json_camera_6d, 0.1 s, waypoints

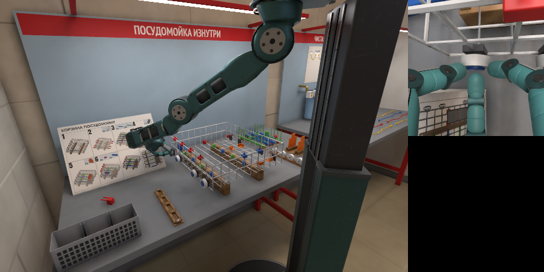R -191 89 1023, 43 55 71, 9 76 -65, 16, tips 0 -21 151, 21 12 153, 3 -2 146. Base. Camera 505, -4 -94 -34
{"arm": {"position": [-0.191, 0.089, 1.023], "rotation": [0.898, -0.344, -0.273, 0.094, 0.758, -0.646], "gripper": 0.016, "thumb": [0.000, -0.021, 0.151], "index": [0.021, 0.012, 0.153], "middle": [0.003, -0.002, 0.146]}, "base": [0.000, 0.000, 0.000]}

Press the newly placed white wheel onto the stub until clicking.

{"arm": {"position": [-0.197, 0.088, 1.019], "rotation": [0.900, -0.342, -0.270, 0.092, 0.754, -0.650], "gripper": 0.023, "thumb": [0.000, -0.021, 0.153], "index": [0.019, 0.011, 0.153], "middle": [-0.018, 0.010, 0.153]}, "base": [0.000, 0.000, 0.000]}
